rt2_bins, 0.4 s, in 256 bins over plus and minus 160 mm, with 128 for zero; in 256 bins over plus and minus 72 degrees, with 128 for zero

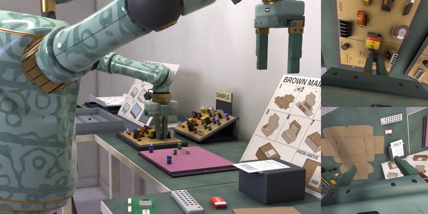R 507 -426 322, 0 0 -100, 0 100 0, 110. L 489 321 36, 0 0 -100, 100 8 0, 11. Base. Camera 27 -1262 374, 28 95 -14, 96 -28 0

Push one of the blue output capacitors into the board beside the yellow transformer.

0 128 128 128 128 128 128 0 129 128 130 128 128 128 195 128 128 128
